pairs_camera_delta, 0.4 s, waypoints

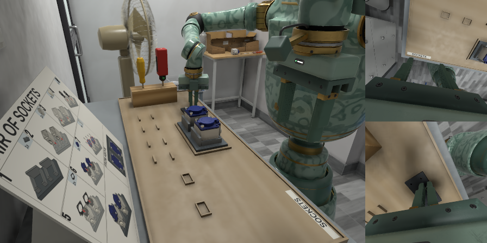R 42 -64 939, 2 90 44, 100 -1 -2, 7. L 194 4 401, 1 89 46, -31 -43 85, 62. Base. Camera 1236, -2 -90 -44

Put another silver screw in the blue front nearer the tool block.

R: position x=+3 y=-16 z=-37 grip=-7 | L: position x=+0 y=+0 z=+0
